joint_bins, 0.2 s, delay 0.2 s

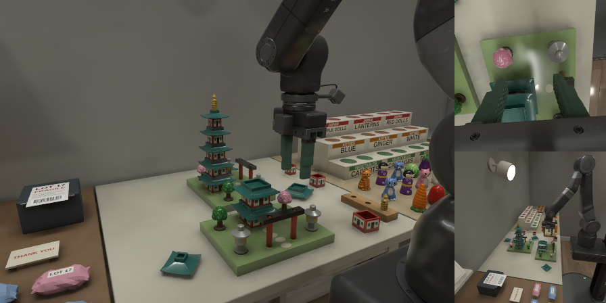R joints -14 23 117 0 40 106, 380 13 138, 0 1 -100, -100 4 0, 52. Torso joints 474. Base. Camera -72 392 333, 86 -43 -26, -45 -89 -2

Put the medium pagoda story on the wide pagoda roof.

153 133 137 127 114 110 121 128 128 128 128
